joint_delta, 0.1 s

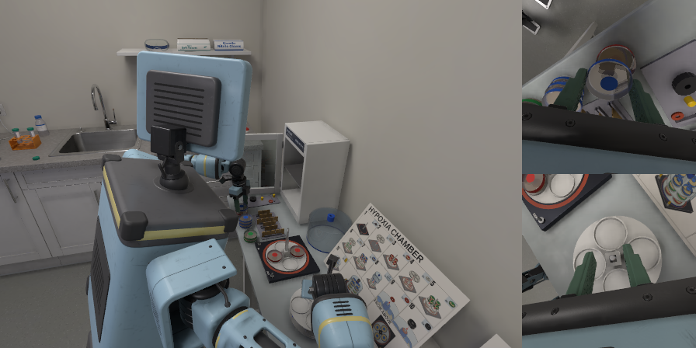R joints 106 79 -103 136 -107 45 12, 394 -238 115, 36 45 -81, 76 -65 -2, 37. L joints 74 65 -64 105 77 -84 -24, 456 361 50, 4 -8 -100, 88 48 0, 58. Torso joints 467. Base. Camera -72 -628 850, 47 74 -49, 85 -53 2

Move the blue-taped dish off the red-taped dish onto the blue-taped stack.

L515479507553499463567495
